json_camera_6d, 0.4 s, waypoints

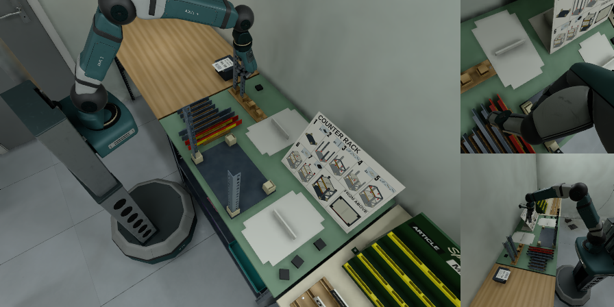R 35 -326 1038, -41 11 90, 65 73 21, 8, tips 56 17 119, 20 39 114, 5 41 112. Base. Camera 1908, 0 -54 -84
{"arm": {"position": [0.035, -0.326, 1.038], "rotation": [0.641, -0.671, 0.372, 0.647, 0.733, 0.208], "gripper": 0.008, "thumb": [0.056, 0.017, 0.119], "index": [0.020, 0.039, 0.114], "middle": [0.005, 0.041, 0.112]}, "base": [0.000, 0.000, 0.000]}

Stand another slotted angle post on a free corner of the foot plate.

{"arm": {"position": [0.042, -0.453, 1.122], "rotation": [0.855, -0.445, 0.266, 0.422, 0.896, 0.139], "gripper": 0.008, "thumb": [0.056, 0.018, 0.119], "index": [0.020, 0.040, 0.114], "middle": [0.005, 0.041, 0.112]}, "base": [0.000, 0.000, 0.000]}
